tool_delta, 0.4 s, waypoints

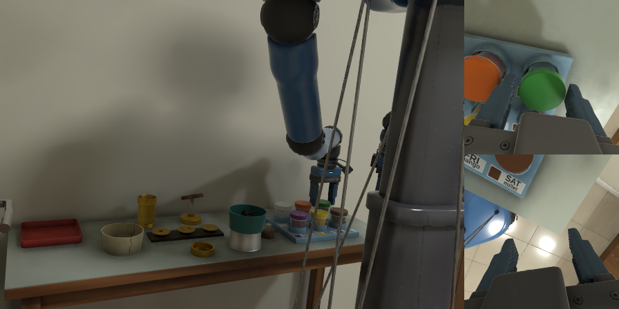R 489 334 1301, -2 99 14, 42 -12 90, 66. L 342 415 1421, 1 100 0, 90 -1 44, 66. Base. Camera 488, 2 19 98, 100 -8 0

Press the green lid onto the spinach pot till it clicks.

R500501501500500500500 L501501501501501500500 B501500500
